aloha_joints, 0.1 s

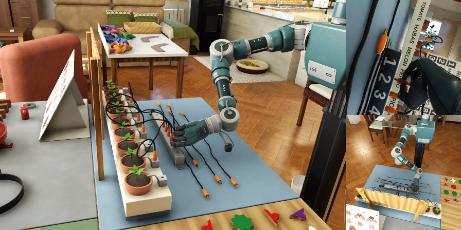R joints 76 19 -118 88 -2 -76 47, 655 -55 863, 62 -66 -42, 74 67 5, 0, tips 17 36 106, 19 56 109, 6 45 62, -10 43 55, -22 42 50. Torso joints 715. Base. Camera 998 841 1414, -32 -85 -42, -94 33 5
[1.328, 0.323, -2.057, 1.531, -0.034, -1.330, 0.829, 0.00, 0.017, 0.036, 0.106, 0.019, 0.056, 0.109, 0.006, 0.045, 0.062, -0.010, 0.043, 0.055, -0.022, 0.042, 0.050, 0.715, 0.000, 0.000, 0.000]

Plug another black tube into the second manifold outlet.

[1.320, 0.326, -2.061, 1.527, -0.045, -1.323, 0.836, 0.00, 0.020, 0.048, 0.099, 0.021, 0.044, 0.100, 0.006, 0.045, 0.062, -0.010, 0.043, 0.056, -0.022, 0.042, 0.050, 0.715, 0.000, 0.000, 0.001]
